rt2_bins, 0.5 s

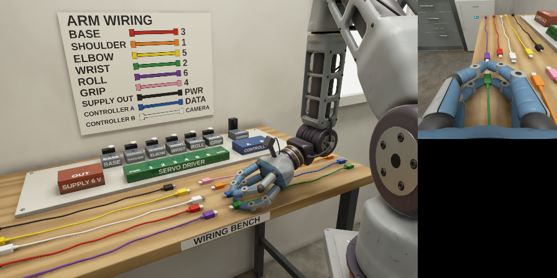R 564 -223 27, 69 60 -39, 66 -75 0, 0, tips 18 -6 146, 18 5 147, -18 14 146, -18 -14 147. Camera 481 345 376, 24 -91 -34, -97 -24 -4

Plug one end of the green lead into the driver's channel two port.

0 130 130 134 124 127 132 255 128 142 118 128 110 111 128 109 113 128 147 112
